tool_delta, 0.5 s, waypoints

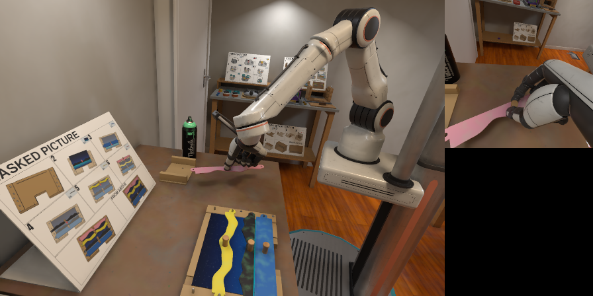R 67 440 783, -32 93 20, 54 1 84, 0, tips 29 53 178, 31 83 176, 8 51 102, -13 47 96, -28 48 88. Base. Camera 519, 3 43 90, 100 -7 0

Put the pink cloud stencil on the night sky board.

R449359471525500439500t501514495i498490496m500499500r500500498l502500501 B500500500
